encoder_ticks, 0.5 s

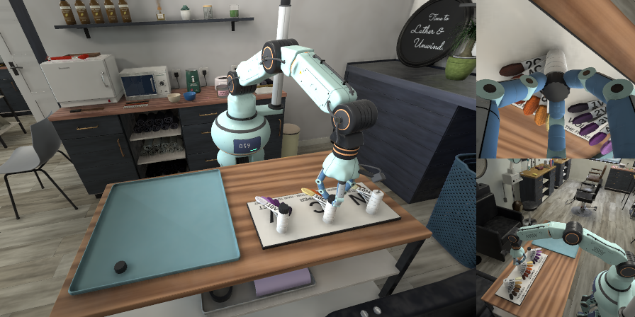R joints -10 55 52 -1 68 94, 656 115 107, 0 0 -100, 11 -99 0, 22, tips 0 -19 146, 18 8 146, -15 10 146. Torso joints 309. Base. Camera 1086 -251 567, -83 16 -53, 22 98 -3
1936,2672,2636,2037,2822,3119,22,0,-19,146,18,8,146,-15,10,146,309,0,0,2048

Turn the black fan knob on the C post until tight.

1936,2674,2633,2037,2823,3123,31,0,-25,146,23,11,146,-20,13,146,309,0,0,2048
